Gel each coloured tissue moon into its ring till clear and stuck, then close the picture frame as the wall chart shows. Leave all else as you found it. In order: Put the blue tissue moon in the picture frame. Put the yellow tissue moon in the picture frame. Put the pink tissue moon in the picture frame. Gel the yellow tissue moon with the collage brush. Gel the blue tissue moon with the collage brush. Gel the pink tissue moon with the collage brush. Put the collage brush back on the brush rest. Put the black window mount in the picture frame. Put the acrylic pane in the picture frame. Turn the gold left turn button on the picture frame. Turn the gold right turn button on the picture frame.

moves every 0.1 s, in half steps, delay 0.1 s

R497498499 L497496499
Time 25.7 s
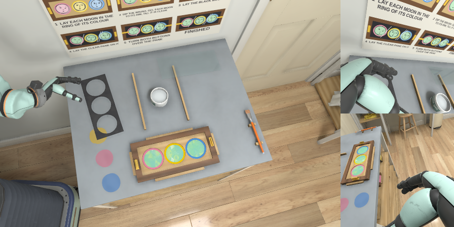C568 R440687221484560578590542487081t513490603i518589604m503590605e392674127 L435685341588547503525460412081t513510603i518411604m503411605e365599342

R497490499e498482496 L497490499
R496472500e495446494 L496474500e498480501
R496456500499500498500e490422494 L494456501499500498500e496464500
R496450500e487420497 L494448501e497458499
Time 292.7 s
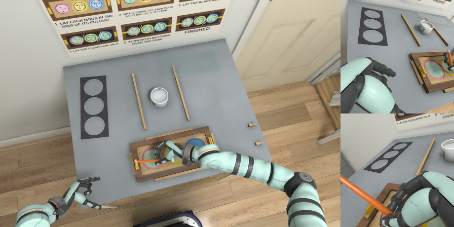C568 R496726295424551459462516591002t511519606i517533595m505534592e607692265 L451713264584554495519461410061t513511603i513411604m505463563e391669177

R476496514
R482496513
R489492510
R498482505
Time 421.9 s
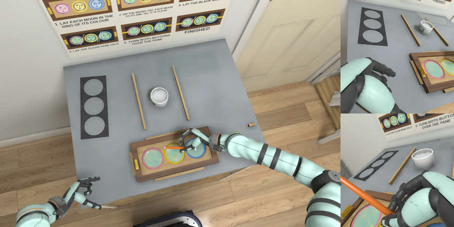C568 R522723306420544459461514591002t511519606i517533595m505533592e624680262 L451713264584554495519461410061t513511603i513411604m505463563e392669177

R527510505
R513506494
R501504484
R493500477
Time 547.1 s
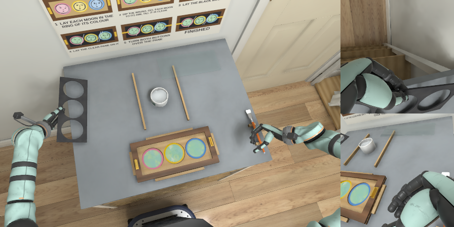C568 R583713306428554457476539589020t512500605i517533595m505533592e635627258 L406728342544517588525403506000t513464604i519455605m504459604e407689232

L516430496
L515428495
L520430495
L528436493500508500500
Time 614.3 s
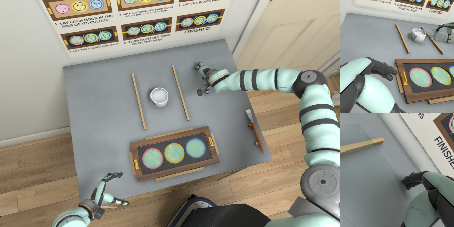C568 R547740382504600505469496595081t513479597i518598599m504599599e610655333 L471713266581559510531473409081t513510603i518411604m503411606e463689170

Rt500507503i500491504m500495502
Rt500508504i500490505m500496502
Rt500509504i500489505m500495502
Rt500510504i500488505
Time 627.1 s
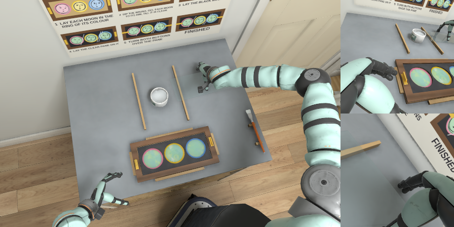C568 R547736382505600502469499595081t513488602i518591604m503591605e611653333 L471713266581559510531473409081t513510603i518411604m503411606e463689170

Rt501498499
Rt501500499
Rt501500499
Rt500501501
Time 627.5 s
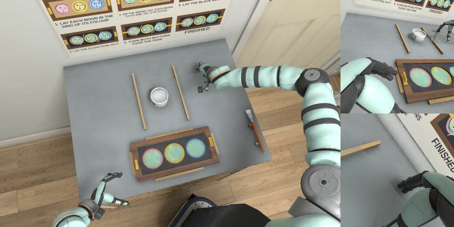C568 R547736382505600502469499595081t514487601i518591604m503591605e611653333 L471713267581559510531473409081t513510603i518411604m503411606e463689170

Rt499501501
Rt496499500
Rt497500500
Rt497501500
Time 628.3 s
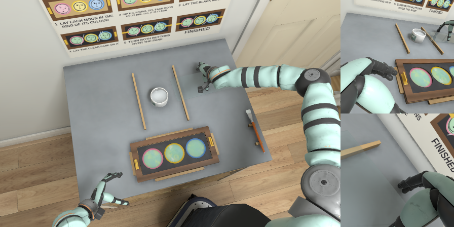C568 R547736382505600502469499595081t512488603i518591604m503591605e611653333 L471713266580559510531473409081t513510603i518411604m503411606e463689170

hold
hold
hold
hold
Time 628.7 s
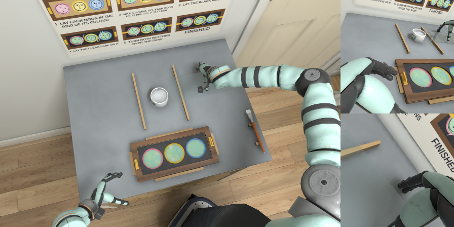C568 R547736382505600502469499595081t513488603i518591604m503591605e611653333 L471713266581559510531473409081t513510603i518411604m503411606e463689170

hold
hold
hold
hold
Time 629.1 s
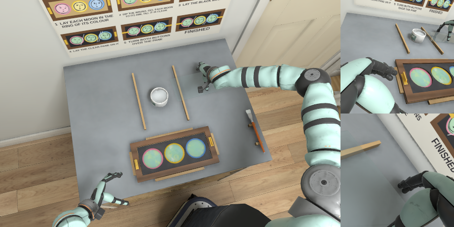C568 R547736382505600502469499595081t513488603i518591604m503591605e611653333 L471713266581559510531473409081t513510603i518411604m503411606e463689170

Rt501501500
hold
hold
hold
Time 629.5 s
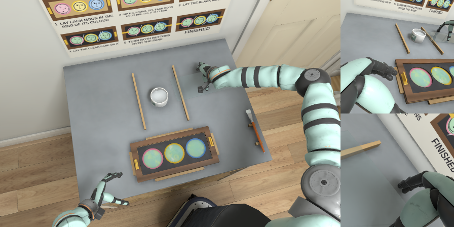C568 R547736382505600502469499595081t513488602i518591604m503591605e611653333 L471713266580559510531473409081t513510603i518411604m503411606e463689170

Rt501500500
hold
hold
hold
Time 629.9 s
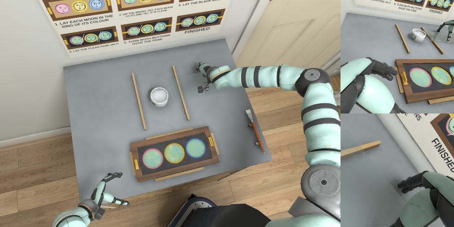C568 R547736382505600502469499595081t513488602i518591604m503591605e611653333 L471713266581559510531473409081t513510603i518411604m503411606e463689170

hold
hold
hold
hold
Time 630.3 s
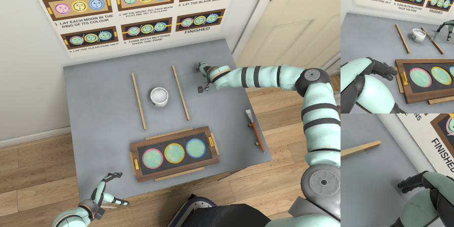C568 R547736382505600502469499595081t513488602i518591604m503591605e611653333 L471713266581559510531473409081t513510603i518411604m503411606e463689170

hold
Rt500500499
Rt499500500
Rt501500500
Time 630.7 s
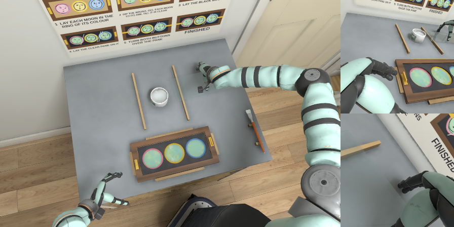C568 R547736382505600502469499595081t513488602i518591604m503591605e611653333 L471713266581559510531473409081t513510603i518411604m503411606e463689170

hold
Rt501500500
Rt500500501
hold
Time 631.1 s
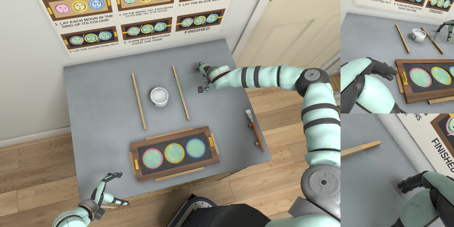C568 R547736382505600502469499595081t513488602i518591604m503591605e611653333 L471713266580559510531473409081t513510603i518411604m503411606e463689170

hold
Rt500501500
hold
Rt499500500
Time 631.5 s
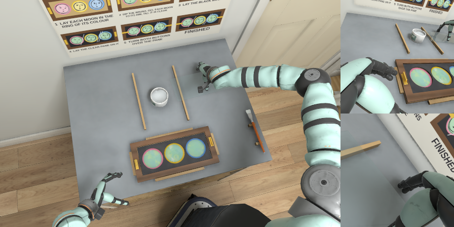C568 R547736382505600502469499595081t513488603i518591604m503591605e611653333 L471713266581559510531473409081t513510603i518411604m503411606e463689170

hold
hold
Rt500501500
hold
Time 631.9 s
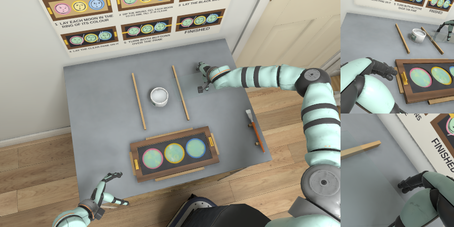C568 R547736382505600502469499595081t512488603i518591604m503591605e611653333 L471713266581559510531473409081t513510603i518411604m503411606e463689170

hold
hold
hold
hold
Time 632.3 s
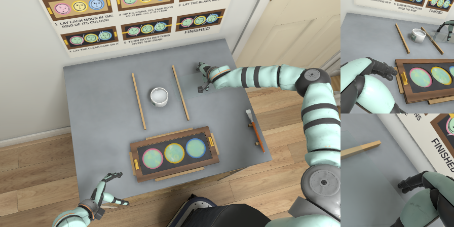C568 R547736382505600502469499595081t513488602i518591604m503591605e611653333 L471713266581559510531473409081t513510603i518411604m503411606e463689170

hold
hold
hold
hold
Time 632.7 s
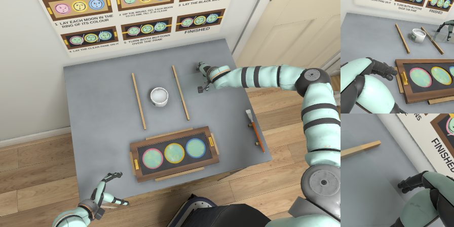C568 R547736382505600502469499595081t513488602i518591604m503591605e611653333 L471713266581559510531473409081t513510603i518411604m503411606e463689170

hold
hold
Rt501500500
Rt501501500
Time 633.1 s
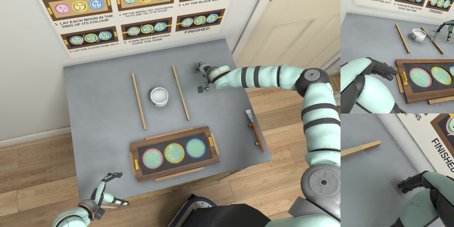C568 R547736382505600502469499595081t513488602i518591604m503591605e611653333 L471713266581559510531473409081t513510603i518411604m503411606e463689170

hold
Rt500502501
hold
R499494498t501497498i500505497m500506497
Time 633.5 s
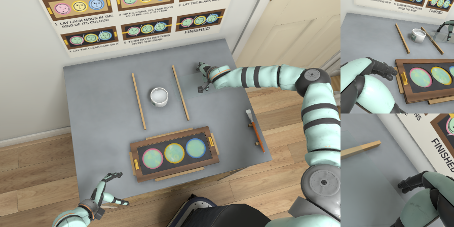C568 R547736382505600502469499595081t513489603i518591604m503591605e611653333 L471713266581559510531473409081t513510603i518411604m503411606e463689170

R501490497t500492494i500511493m500511493
R502488495t500485489i500515490m500514490
R504492491t499486491i500514490m500512492
R505494488i500508493m500507495
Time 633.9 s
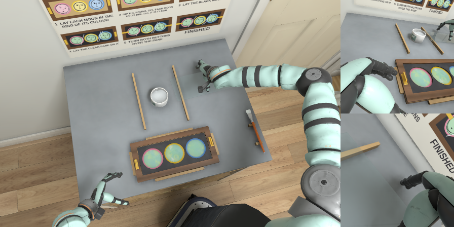C568 R547735382505600502469499595081t513477596i517601599m503603597e611652333 L471713267581559510531473409081t513510603i518411604m503411606e463689170

R505496488501500502500t500496497i500505494
R505498487
R505498488500498500500t500499499
R504502491
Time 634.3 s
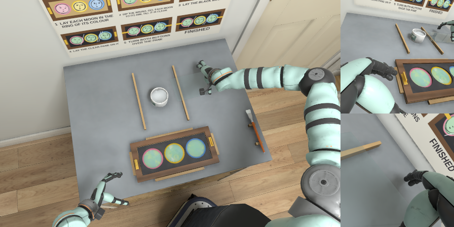C568 R548735380504600503469498595081t513471592i517607592m503608593e613651333 L471713266581559510531473409081t513510603i518411604m503411606e463689170

R502512495
R500516496
R501516497
R502512499
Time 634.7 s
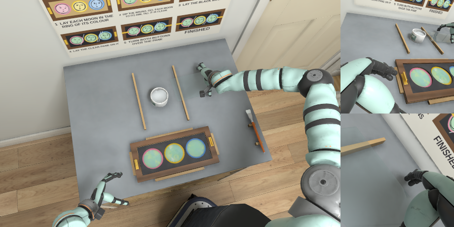C568 R549738379504600503469499595081t513471591i517607592m503608593e613653332 L471713267581559510531473409081t513510603i518411604m503411606e463689170

R501504497
hold
hold
hold
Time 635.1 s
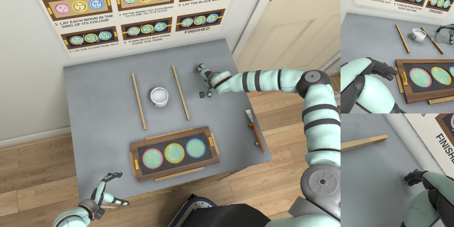C568 R549740379504600503469499595081t513471591i517607592m503608593e612654332 L471713266580559510531473409081t513510603i518411604m503411606e463689170

hold
hold
hold
hold
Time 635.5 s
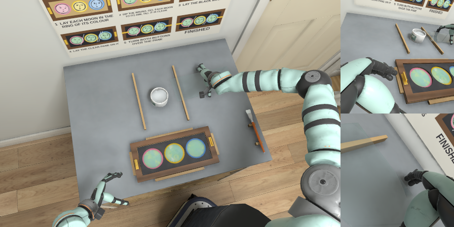C568 R549740379504600503469499595081t513471591i517607592m503608593e612654332 L471713267581559510531473409081t513510603i518411604m503411606e463689170

hold
hold
hold
hold
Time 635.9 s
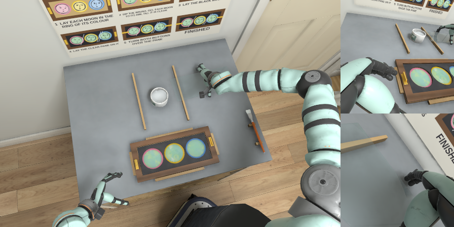C568 R549740379504600503469499595081t513471591i517607592m503608593e612654332 L471713266581559510531473409081t513510603i518411604m503411606e463689170

hold
hold
hold
hold
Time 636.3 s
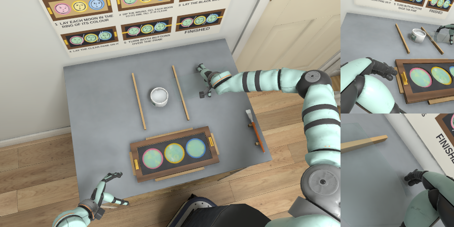C568 R549740379504600503469499595081t513471591i517607592m503608593e612654332 L471713266581559510531473409081t513510603i518411604m503411606e463689170

hold
hold
hold
hold
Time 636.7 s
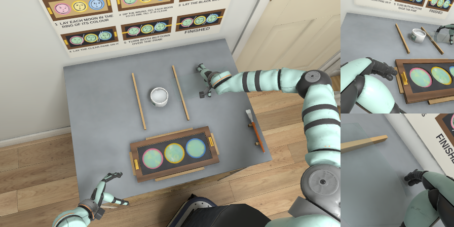C568 R549740379504600503469499595081t513471591i517607592m503608593e612654332 L471713266581559510531473409081t513510603i518411604m503411606e463689170

hold
hold
hold
hold
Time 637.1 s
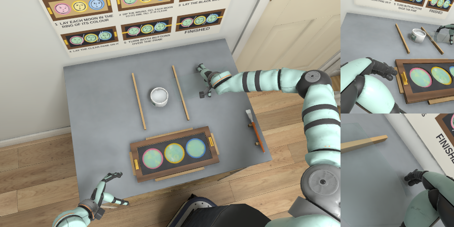C568 R549740379504600503469499595081t513471591i517607592m503608593e612654332 L471713266581559510531473409081t513510603i518411604m503411606e463689170

hold
hold
hold
hold
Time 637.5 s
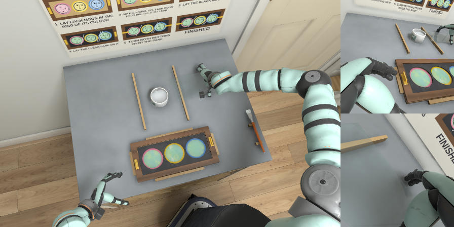C568 R549740379504600503469499595081t513471591i517607592m503608593e612654332 L471713266581559510531473409081t513510603i518411604m503411606e463689170

hold
hold
hold
hold
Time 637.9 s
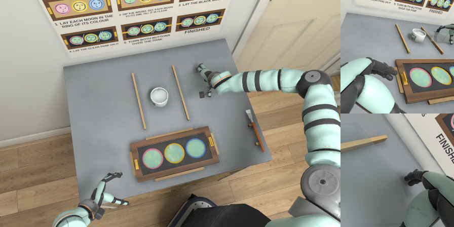C568 R549740379504600503469499595081t513471591i517607592m503608593e612654332 L471713266581559510531473409081t513510603i518411604m503411606e463689170

hold
hold
Rt500501501m500499501
Rt500506505i500494505m500495504
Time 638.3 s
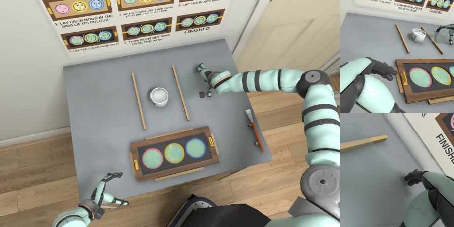C568 R549740379504600503469499595081t513471591i517607592m503608594e612654332 L471713266581559510531473409081t513510603i518411604m503411606e463689170

R499496498501500502500t500510508i500490508m500495504
Rt500508506i500496504m500495504
Rt500498499i500495504m500494504
R501498497t500496496i500497501m500499500
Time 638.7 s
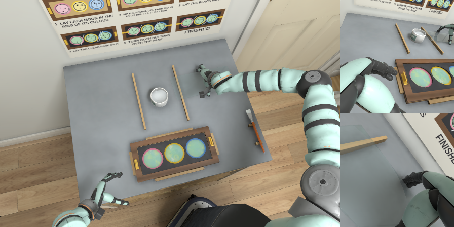C568 R549740379503600503469498595081t513477597i517601597m503601599e612654332 L471713266580559510531473409081t513510603i518411604m503411606e463689170

Rt500500499i500494502m500500499
R502498499500502500500t500503501i500495502m500500499
R506496499500512500500t500505502i500495502m500498500
R512496501500522500500t500505503i500494503m500497502
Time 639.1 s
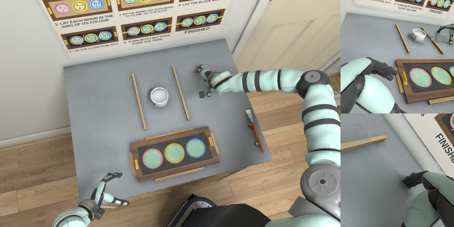C568 R549740379504600503473498596081t513478596i518598599m503600598e612655332 L471713267581559510531473409081t513510603i518411604m503411606e463689170

R514496502500528500500i500493503m500497502
R517496503500534500500
R520498504500536500500t501504501i499492503m500498501
R521498505500534500500t502504502
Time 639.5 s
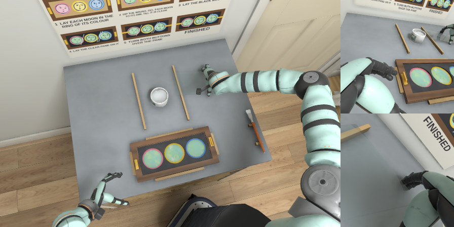C568 R553740380504600502497499600081t512479597i518597599m504598600e611656332 L471713266581559510531473409081t513510603i518411604m503411606e463689170

R521498505499534498500t501503501i498493503m500498501e479502504
R520498504499536498500e479502504
R522498505500536500500
R523498506500536500500
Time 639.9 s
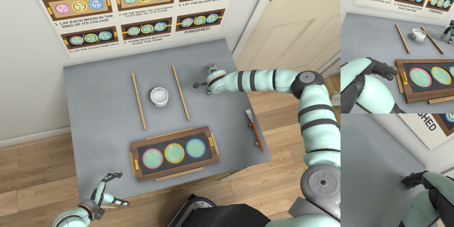C568 R557740382504600500523499597081t513481598i518598599m504598600e609656333 L471713266581558510531473409081t513510603i518411604m503411606e463689170

R525498505500536500500t499500500i500492504m499497501
R525498505499536498500
R524498504499534498500
R524498504500534500500
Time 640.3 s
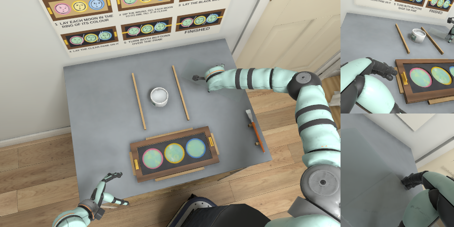C568 R562740383504600499546499589081t513480598i518598600m504598600e607657333 L471713266580559510531473409081t513510603i518411604m503411606e463689170

R528498506500536500500
R528498506498536501500t500502501i499492503m500496502
R530498505498536501500i499493503
R530500505500536500500t501501501m500497502
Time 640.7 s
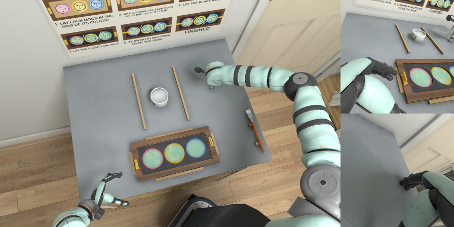C568 R567740385504600498568499573081t512480598i518596601m504597601e605658333 L471713266581559510531473409081t513510603i518411604m503411606e463689170

R530500507498536501500t501500500i499494502m500498501
R532500506498536501500i498495502m499499501
R532500506498534501500t500499499
R535500507498534501500i499496501
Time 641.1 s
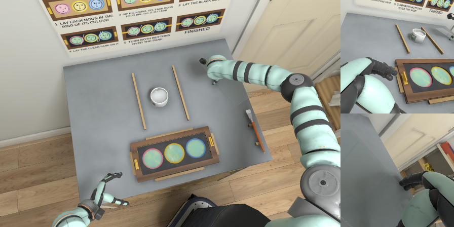C568 R575739387504600497587498549081t513479598i518596601m504597601e602660333 L471713266581558510531473409081t513510603i518411604m503411606e463689170

R539500507498534501500
R542500508500532500500i500497501
R540498509501524502500t499501501i500496502
R533498508501514502500t499504502i500493503m500498500
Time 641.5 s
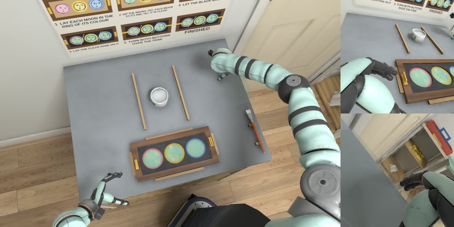C568 R584740389502600496596499528081t513479597i517596600m503597601e602662332 L471713267581559510531473409081t513510603i518411604m503411606e463689170

R520498504500506500500
Rt500502500i500495502m501498500
R501498497t500501500i500497501m500499500
Rm500501500
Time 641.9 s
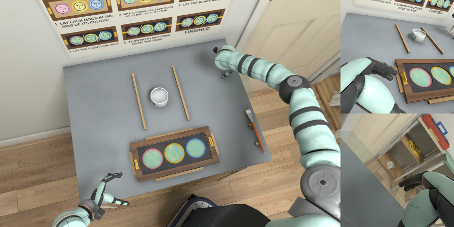C568 R586740390502600496597499525081t513481598i518594602m504595601e602662332 L471713266581558510531473409081t513510603i518411604m503411606e463689170

Rt500499500i500499501
hold
hold
Ri500499500
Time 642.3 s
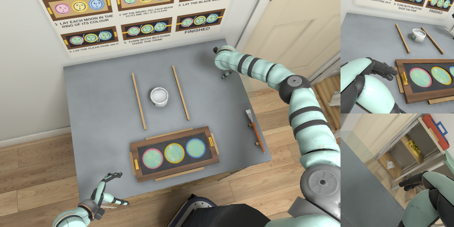C568 R586740390502600496597499525081t513480598i518594602m503596601e602662332 L471713266581559510531473409081t513510603i518411604m503411606e463689170

hold
Rt500499499
hold
hold
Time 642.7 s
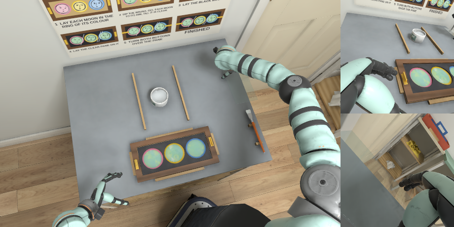C568 R586740390502600496597499525081t513479597i518594601m503596601e602662332 L471713266581559510531473409081t513510603i518411604m503411606e463689170

hold
Rt500503501i500497501m500499500
Rt500504502
hold
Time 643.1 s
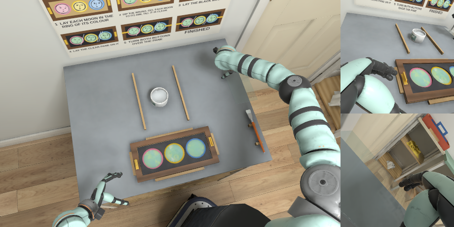C568 R586740390502600496597499525081t513480597i517593602m503596601e602662332 L471713266581559510531473409081t513510603i518411604m503411606e463689170

hold
Ri500498501
Rt500499500m500500501
hold
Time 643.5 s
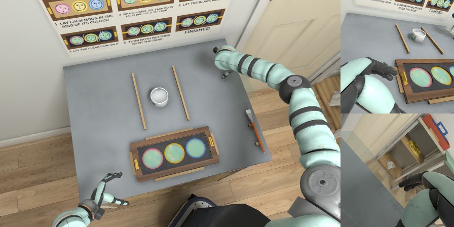C568 R586740390502600496597499525081t513482599i517593602m503596602e602662332 L471713266581559510531473409081t513510603i518411604m503411606e463689170

Ri500499501
hold
hold
Rt500501501i500498501m500498501
